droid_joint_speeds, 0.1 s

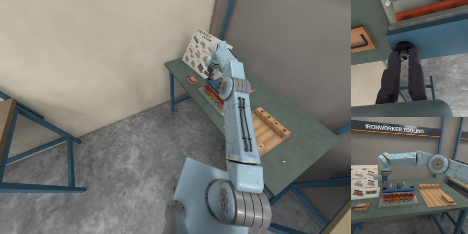R joints -15 70 13 28 -42 95 -145, 756 224 149, 6 1 -100, -67 -74 -5, 12. Torso joints 582. Camera 5 210 701, 51 20 -84, 36 -93 0

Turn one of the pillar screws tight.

[-0.06, -0.03, -0.23, 0.04, 0.23, -0.01, 1.83, 1.00, 0.003]
